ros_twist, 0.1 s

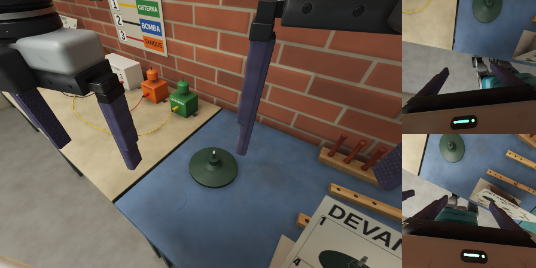R 301 -46 371, 0 0 -100, 0 -100 0, 128. L 283 244 305, 0 0 -100, 0 -100 0, 128. Base. Head 18 43. Camera 149 25 515, 70 22 -68, 30 -95 0

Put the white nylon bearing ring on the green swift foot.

right_twist: {linear: {x: 0.000, y: 0.000, z: 0.000}, angular: {x: 0.00, y: 0.00, z: 0.00}}
right_gripper: {position: 0.128}
left_twist: {linear: {x: 0.000, y: 0.000, z: 0.000}, angular: {x: 0.00, y: 0.00, z: 0.00}}
left_gripper: {position: 0.128}
cmd_vel: {linear: {x: 0.083, y: -0.002}, angular: {z: -0.56}}
head: {pan: 0.00, tilt: 0.00}
